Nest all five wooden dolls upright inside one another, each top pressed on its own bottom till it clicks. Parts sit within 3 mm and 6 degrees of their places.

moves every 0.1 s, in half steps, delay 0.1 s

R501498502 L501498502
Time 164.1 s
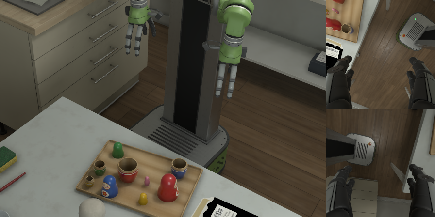C540 R490754642507600495460498408126t518426647i518574647m482574647r482426647e485716718 L560746578495600496513504599126t518574647i518426647m482426647r482574647e564714651

R501484502t500506500i500494500m500494500r500506500
R499460503t500512500i500489500m500489500r500511500e500486491
R499458503t500511500i500489500m500489500r500511500e500488491
R501476502t500509499i500490499m500490499r500510499
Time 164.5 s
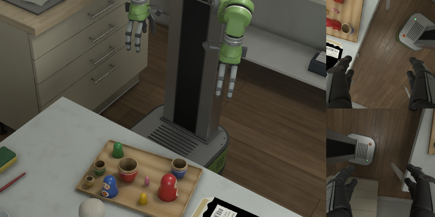C540 R490749642508600495460498408113t518435647i518565647m482565647r482435647e485715718 L560746578495600497513504599126t518574647i518426647m482426647r482574647e564714651

Rt500506500i500489500m500489500r500511500
Rt500505500i500489500m500489500r500511500 L499500503
Rt500505500i500488500m500488500r500512500
Rt500507500i500489500m500489500r500511500
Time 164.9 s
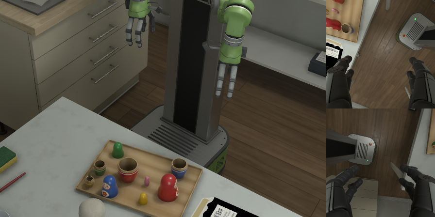C540 R491747642508600495460498408089t518445647i518550647m482550647r482450647e485714717 L560746578495600497513504599126t518574647i518426647m482426647r482574647e564714651

Rt500508500i500489500m500489500r500511500
R500498504t500508500i500489500m500489500r500511500
Rt500509500i500495500m500495500r500505500
Rt500509500i500496500m500496500r500504500
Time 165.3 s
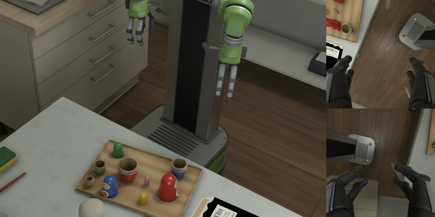C540 R491747643508600495460498408068t518454647i518538647m482538647r482462647e485714717 L560746578495600497513504599126t518574647i518426647m482426647r482574647e564714651

Rt500509500
Rt500503500i500491499m500491499r500509499
Ri500499500m500499500r500501500
Rt500504499i500496499m500496499r500504499 B501501500
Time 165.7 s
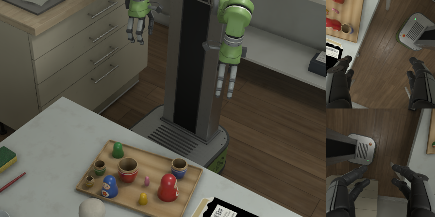C540 R490747643508600495460498408055t518462647i518533646m482533646r482467646e485714717 L560746578495600497513504599126t518574647i518426647m482426647r482574647e564714651

Rt500502500i500503500m500503500r500497500 B505505500
B513513500
B522522500
B531531500
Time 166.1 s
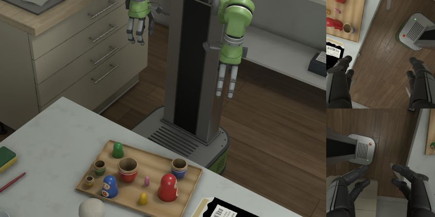C540 R491747638508600494460498408055t518464647i518535646m482535646r482465646e486714711 L561745573495600496513505599126t518574647i518426647m482426647r482574647e564714644

B538538501
B543544501
B546547501
B548549500
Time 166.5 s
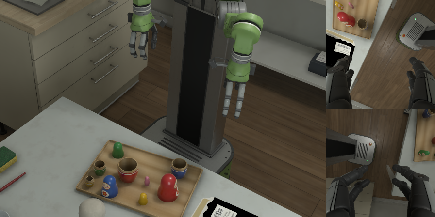C540 R495747612508600495460499408055t518464647i518535646m482535646r482465646e489714687 L564747547495600497513504599126t518574647i518426647m482426647r482574647e568714621

B548549500
B546547500
B542542501
B537537501
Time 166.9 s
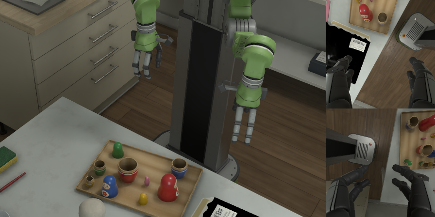C540 R499747585507600495460499408055t518464647i518535646m482535646r482465646e493714660 L568747520495600497513504599126t518574647i518426647m482426647r482574647e571714594

B530530500
B522522500
B513513500
hold
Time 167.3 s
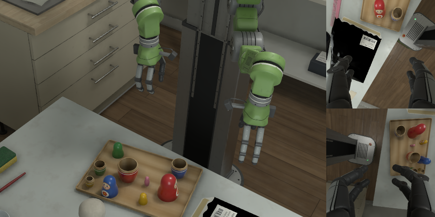C540 R501747571507600495460499408055t518464647i518535646m482535646r482465646e495714647 L570747506495600497513504599126t518574647i518426647m482426647r482574647e573714581

hold
hold
hold
hold
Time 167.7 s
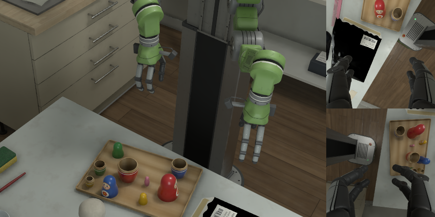C540 R500747573508600495460498408055t518464647i518535646m482535646r482465646e495714647 L570746508495600496513504599126t518574647i518426647m482426647r482574647e573714580

hold
hold
hold
hold
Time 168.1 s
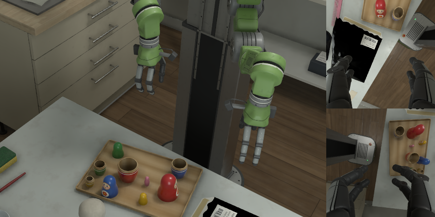C540 R500747571507600495460499408055t518464647i518535646m482535646r482465646e495714646 L570747507495600497513504599126t518574647i518426647m482426647r482574647e573714580

hold
R499500503
R496502500499498503500
R487504497498496505500
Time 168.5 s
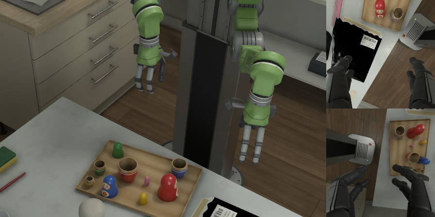C540 R500747572507600495461498408055t518464647i518535646m482535646r482465646e495714646 L570746507495600497513504599126t518574647i518426647m482426647r482574647e573714580

R480508496498494510500
R474510493496492513500
R467512492495488516500e500506504
R461514488492486520500e501504506
